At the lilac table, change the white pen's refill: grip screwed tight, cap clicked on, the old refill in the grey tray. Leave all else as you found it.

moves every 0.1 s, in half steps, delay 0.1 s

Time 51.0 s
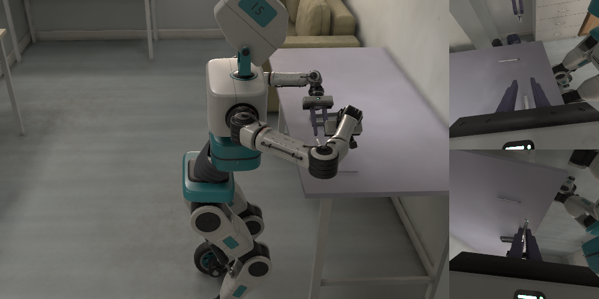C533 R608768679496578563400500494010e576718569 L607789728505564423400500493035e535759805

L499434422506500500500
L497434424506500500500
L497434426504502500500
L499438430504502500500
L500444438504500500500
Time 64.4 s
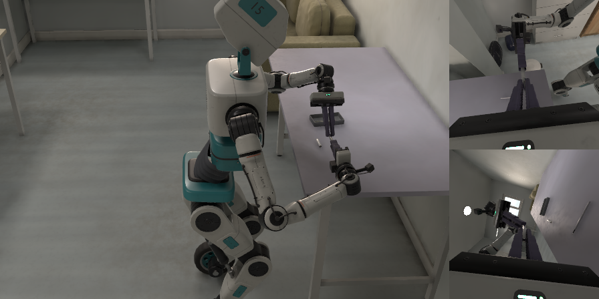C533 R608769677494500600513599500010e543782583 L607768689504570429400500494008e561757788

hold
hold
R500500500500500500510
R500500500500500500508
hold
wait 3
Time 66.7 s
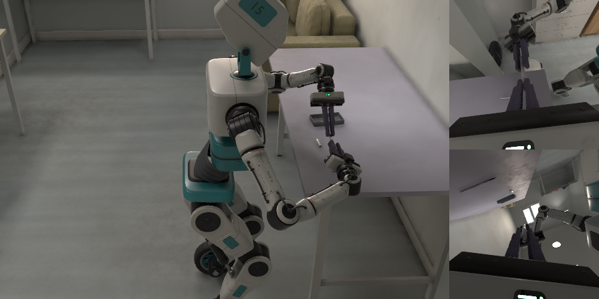C533 R608769677494500600424435495018e550766568 L607768690504570429400500494008e561757788

R500500500493502606500
R500500500493502604500
R500500500493500604500e515468485
R500500500495500606500
R500500500493500606500
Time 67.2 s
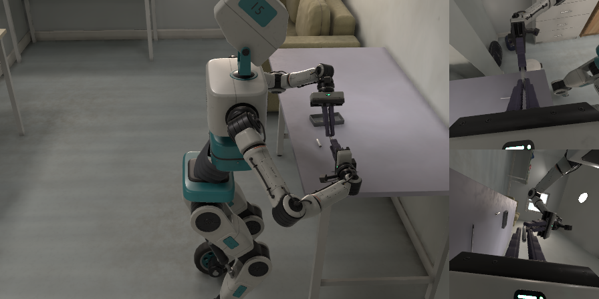C533 R608769677494500600514401501018e553758564 L607768690504570429400500494008e561757788

R500500500493500606500
R500500500493500606500
R500502500493500604500
R500500500493502604500
R500500500493502606500
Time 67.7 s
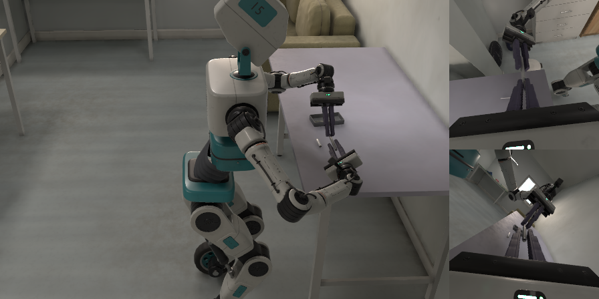C533 R608769677494500600591458505018e556752562 L607768690504570429400500494008e562757788

R500500500493500606500
R500500500495500606500
R500500500495500606500
R500500500493500604500
R500500500493500604500
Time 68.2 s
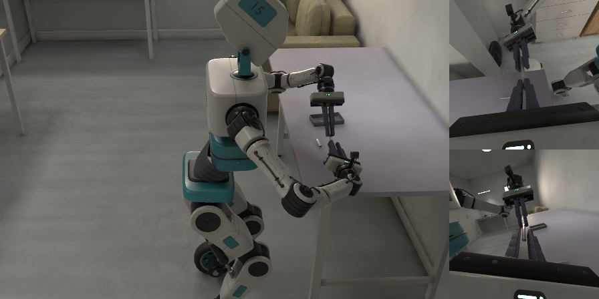C533 R608769677495500600584554504018e559746561 L607768690504570429400500494008e562757788

R498500500493500606500
R500500500493500606500
R500500500495500604500e516472501
R500500500496500594500
R500500500494500582500
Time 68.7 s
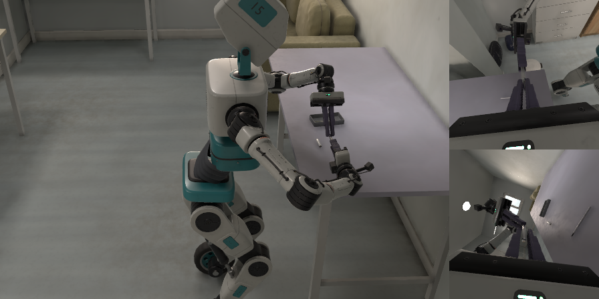C533 R608769677494500600504600500018e563739561 L607768690504570429400500494008e562757788

R500500500497500550500
R500500500499500518500
hold
R500500500500500498482
hold
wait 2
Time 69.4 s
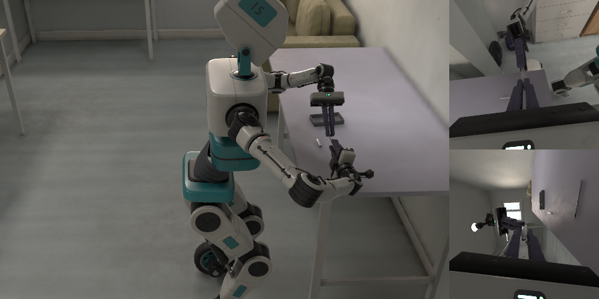C533 R608769677494501600481598498017e564738561 L607768690504570429400500494008e562757788

hold
hold
R500500500500500498500
R500500500502500470500
R500500500502500438500
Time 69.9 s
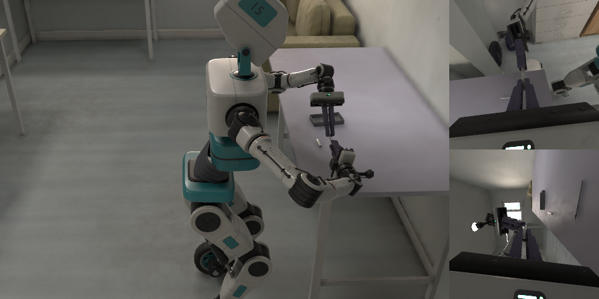C533 R608769677495500600491600500010e563738561 L607768690504570429400500494008e561757788

R500500500504500414500
R500502500505498402500
R500502500505498396500
R498502500505500394500
R498500500505500394500
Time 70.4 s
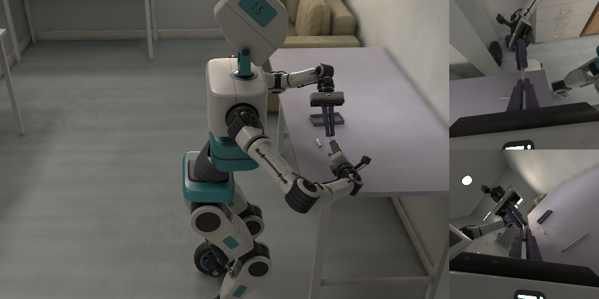C533 R608769677494500600573568504010e560744561 L607768690504570429400500494008e561757788

R500500500505500394500
R500502500505500394500
R500502500505500396500
R500502500505500396500
R500502500505500394500
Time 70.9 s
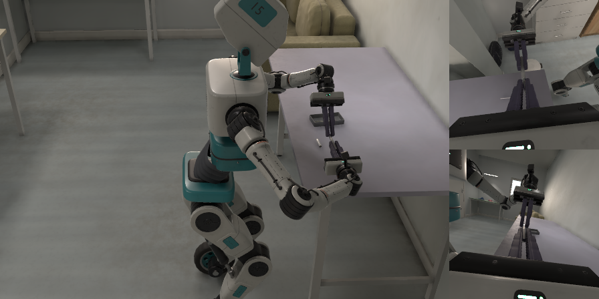C533 R608769677494500600597476505010e557750561 L607768690504570429400500494008e561757788

R500502500505500394500
R500500500505500394500
R500500500505500394500
R500500500505500394500
R500502500505500396500
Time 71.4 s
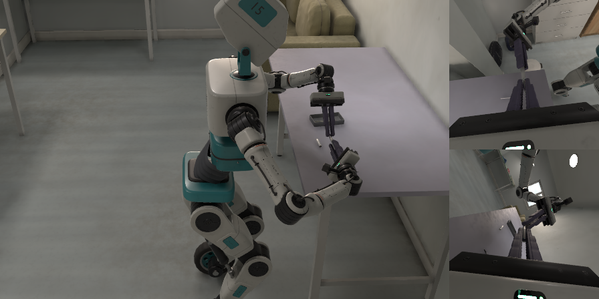C533 R608769677494500600531405502010e554757563 L607768690504570429400500494008e561757788

R500502500505500396500e489520507
R500502500507500394500
R500500500505500394500
R500500500505500394500
R500500500507500394500
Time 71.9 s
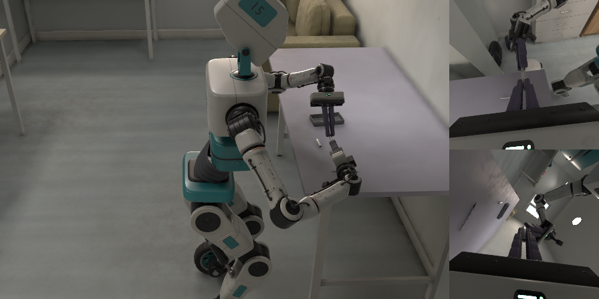C533 R608769677494501600437422497010e550764566 L607768689504570429400500494008e561757788

R502502500507500396500
R500500500505500396500
R500500500505500394500
R500500500507500394500e491524519
R500500500507498394500
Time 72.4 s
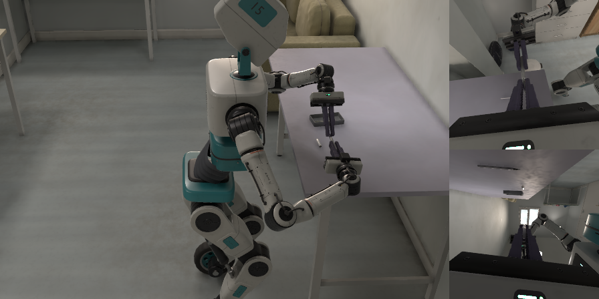C533 R608769677494500600401511494010e547772572 L607768690504570429400500494008e561757788

R500500500505500394500
R500500500505500396500
R500500500505498396500
R500500500507498394500
R500502500507500396500
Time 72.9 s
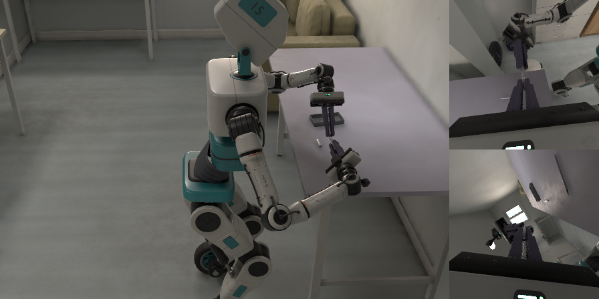C533 R608769677494500600455589497010e544779579 L607768689505570429400500494008e561757788

R500500500504500404500
R500500500504500418500
R500500500503500450500
R500502500501500482500
hold
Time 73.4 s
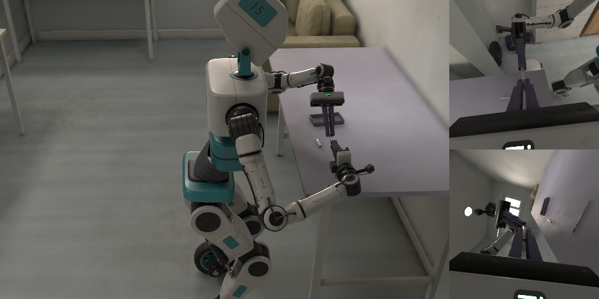C533 R608769677495500600513599501010e542783584 L607768690504570429400500494008e561757788

R500500500
R500500500498500500510
R500500500498500500509
hold
hold
hold
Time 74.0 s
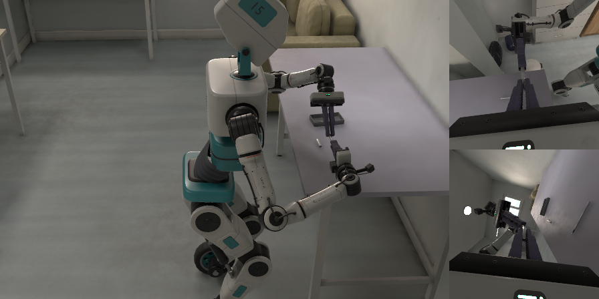C533 R608769677494500600513599500020e543783583 L607768690504570429400500494008e561757788

hold
R500500500500500504500
R500500500498500530500
R500500500496500562500
R500500500496500586500
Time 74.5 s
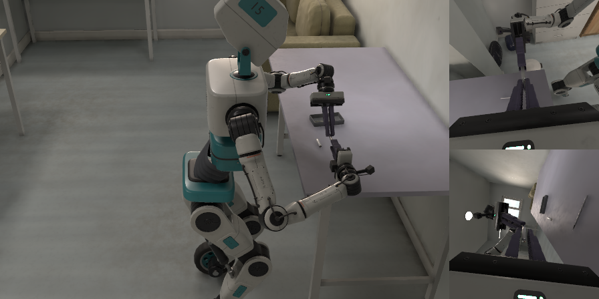C533 R608769677494501600489599499019e543782582 L607768690504570429400500494008e561757788

R500500500495500600500e508476470
R500498500495500604500
R500500500493500606500
R500500500493500606500
R500500500493502606500
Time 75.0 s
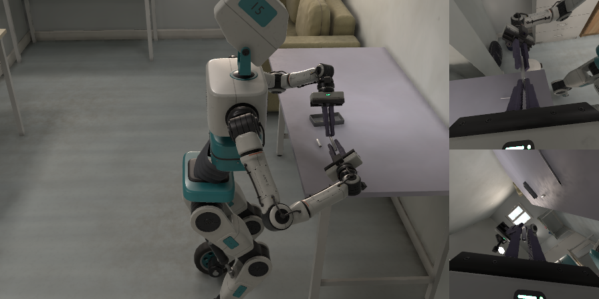C533 R608769677494501600412547494019e546775574 L607768690504570429400500494008e562757788

R500500500493502606500
R500500500495500604500
R500500498495500604500
R500500498493500606500
R500500500493500606500
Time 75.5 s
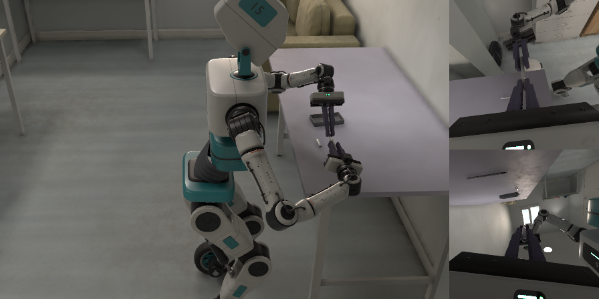C533 R608769677494500600413451495019e549768568 L607768690504570429400500494008e562757788

R500500502493502606500
R500500500493502606500
R498500500495500606500e515466483
R500500500495500604500
R500500498493500604500
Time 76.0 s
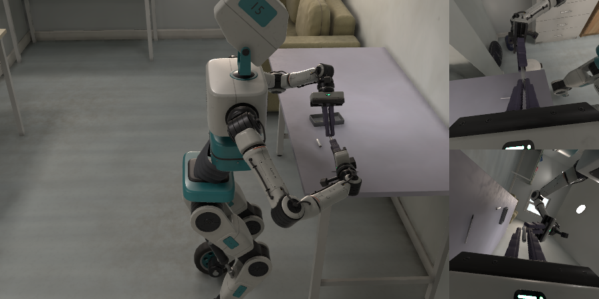C533 R608769677494500600494400500019e553759564 L607768690504570429400500494008e561757788

R500500500493500606500
R500500500493500606500
R500500500493500606500
R500500500493500604500
R500500500493500604500
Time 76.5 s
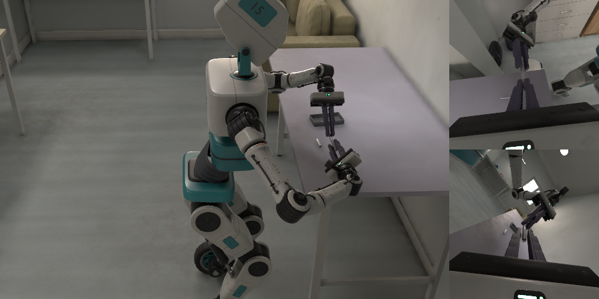C533 R608769677494500600580441505019e556753562 L607768690504570429400500494008e561757788

R500500500493500606500
R500500500493500606500
R500500500493500606500
R500500500493500606500
R500500500493500604500
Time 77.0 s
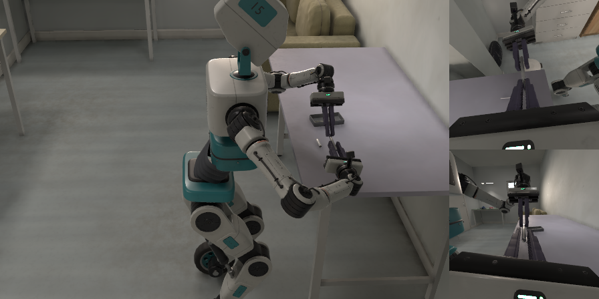C533 R608769677494500600593536505019e559746561 L607768690504570429400500494008e561757788

R500500500493500604500
R500500500493500606500
R500500500493500606500
R500500500493502604500
R500500500494502596500
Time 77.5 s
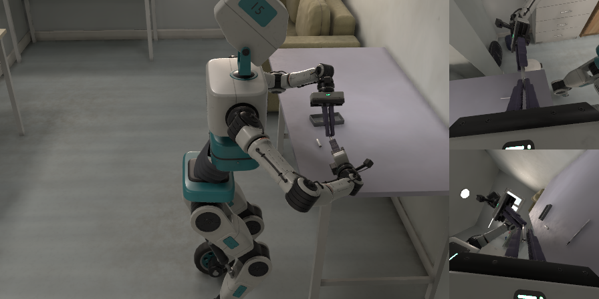C533 R608769677494501600521598500019e562740560 L607768690504570429400500494008e561757788

R498500500496500582500
R500500500499500550500
hold
hold
R500500500500498500481
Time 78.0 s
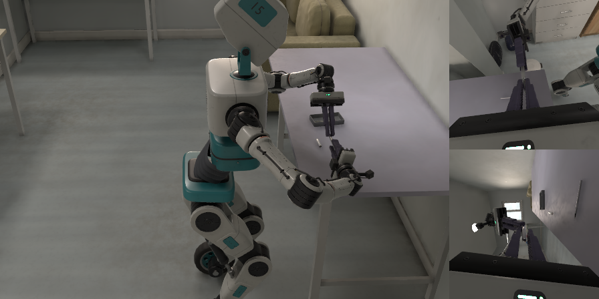C533 R608769677495500600481598499019e563739561 L607768690504570429400500494008e561757788

hold
hold
hold
hold
hold
R498500500500500496500
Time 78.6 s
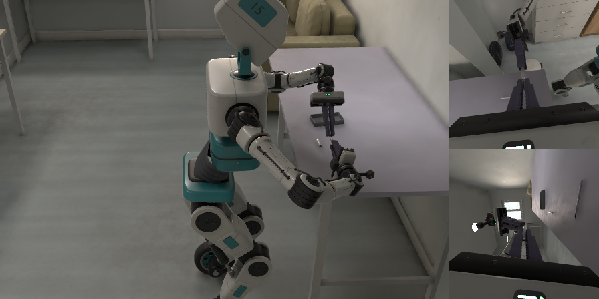C533 R608769677494500600481598499010e563739561 L607768690504570429400500494008e561757788

R498500500500500468500
R500500500502500438500
R500502500506500414500
R500502500507500400500
R500500500505500396500e492514499
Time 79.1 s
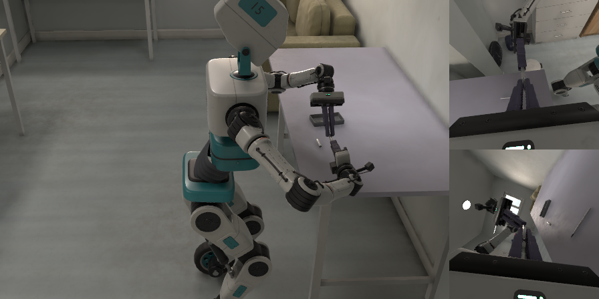C533 R608769677494500600541591502010e561742561 L607768690504570429400500494008e561757788

R500500500505500396500
R500500500505500394500
R500502500505500394500
R500502500505500394500
R500502500505500394500
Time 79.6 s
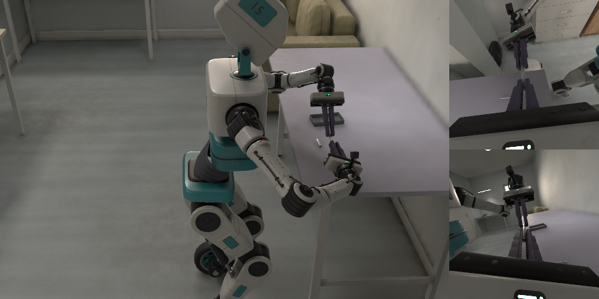C533 R608769677494500600599515506010e558748561 L607768690504570429400500494008e561757788

R500502500505500396500
R500502500505500396500
R500500500505500394500
R500500500505500394500
R500502500505500394500
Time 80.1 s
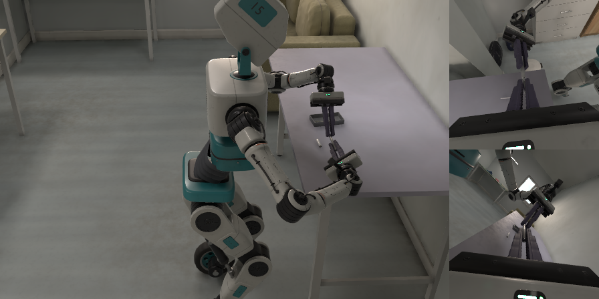C533 R608769677494500600566425504010e555754562 L607768690505570429400500494008e561757788

R500502500505500394500
R500502500505500396500
R500500500505500396500e491520507
R500500500505500394500
R500500500505500394500
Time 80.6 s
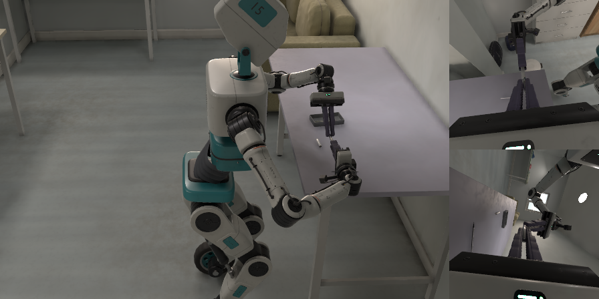C533 R608769677495500600473404499010e551761564 L607768690505570429400500494008e561757788

R500500500507498394500
R500502498507498394500
R500502498505500396500
R500500498505500396500
R500500498505500394500
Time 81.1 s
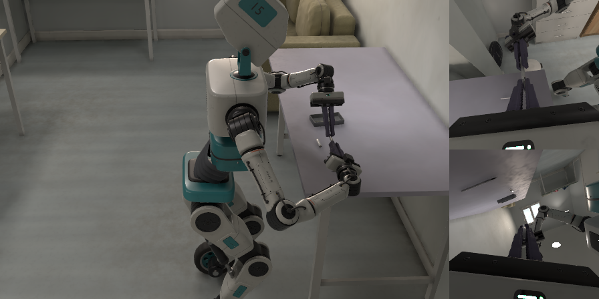C533 R608769676494500600405471495010e548769569 L607768689504570429400500494008e561757788

R502500498507500394500e491522519
R500500498505498394500
R500500498505500394500
R500502498507500394500
R500500498507500396500
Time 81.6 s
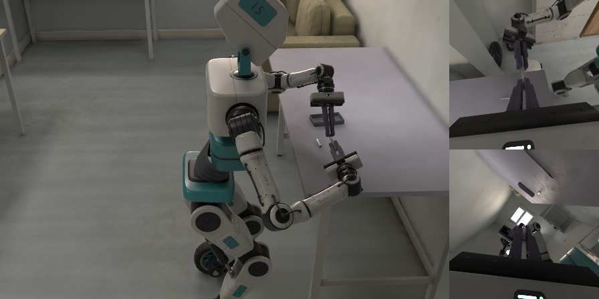C533 R608769676494500600424565496010e545776576 L607768689504570429400500494008e561757788

R500500498505500396500
R500500500505500396500
R500500500504498404500
R500500500506498418500
R500500500503500450500
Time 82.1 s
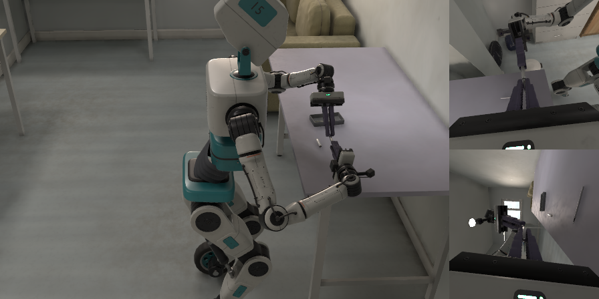C533 R608769676494500600505600500010e543782583 L607768690504570429400500494008e561757788

R500500500501500482500
hold
hold
L500500506
L499500512
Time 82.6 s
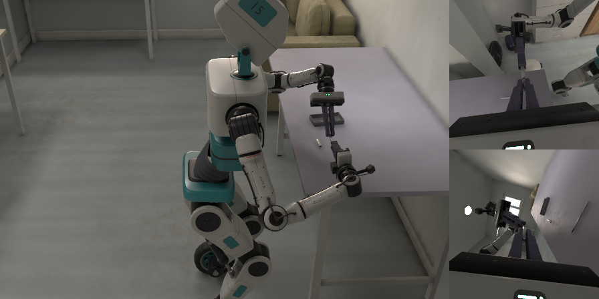C533 R608769676494500600512599501010e543783583 L607768690504570429400500494008e561757788

L498500526
L497500538
L496502552
L496506558
L498524552
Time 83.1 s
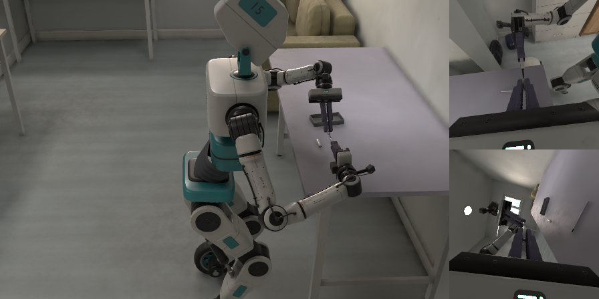C533 R608769676494500600512599500010e543783583 L606768701505570429400500494008e555756795

L503546542e463516518
L506570530
L507588520
L509598515500498500500
L509600513
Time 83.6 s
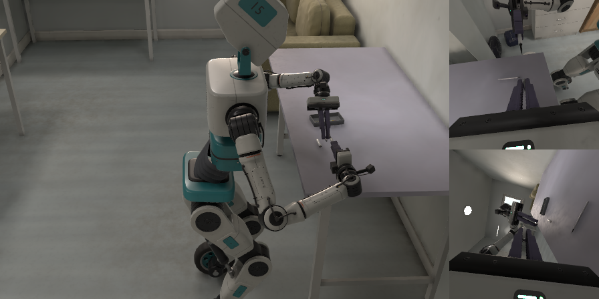C533 R608769676494500600512599500010e543783583 L608788709504570428400500494008e545762798

L507592511
L505578508500500500500
L504558504
L502540502
L502524502
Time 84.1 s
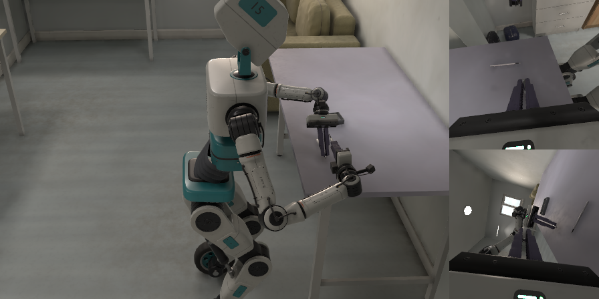C533 R608769676494500600512599500010e543783583 L609807711504569428400500494008e541767796

L500512500500498500521
L500504500
L500500500500500500500
hold
L500500500
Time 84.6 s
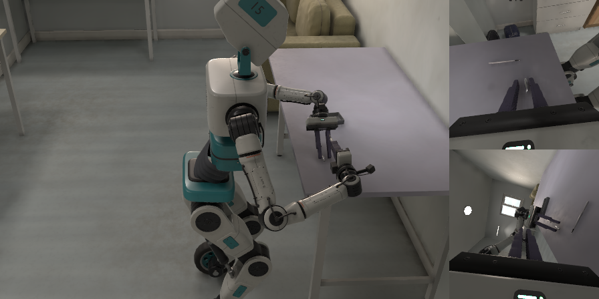C533 R608769676494500600512599500010e543783583 L609808711505569428400500493029e540768796

hold
hold
L500492500
L500482500
L500464498
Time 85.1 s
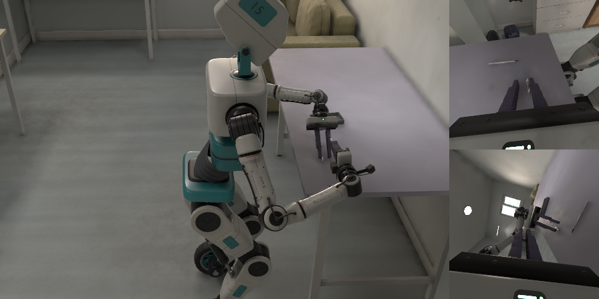C533 R608769676494500600512599501010e543783583 L609807711505569428400500493029e541767796

L499448492500500500506
L497434484
L496424476
L496416470502502500500
L494410466
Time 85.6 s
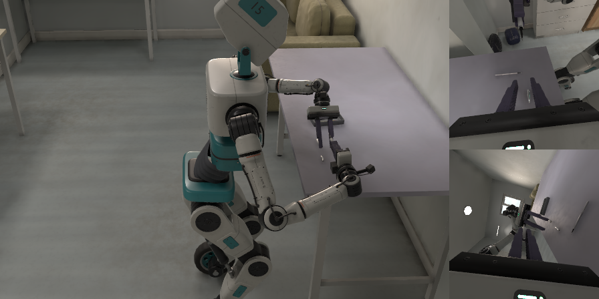C533 R608769676494500600512599501010e543783583 L609788706505570429400500493035e547762796

L494408464
L492410465
L494422470
L496436474500500500500
L497458482
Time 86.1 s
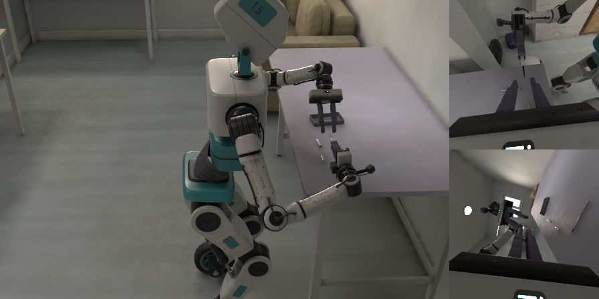C533 R608769676494500600512599501010e543783583 L607766697505571429400500494035e558755792

L499478490
L500490498
hold
L500500500500500500500
hold
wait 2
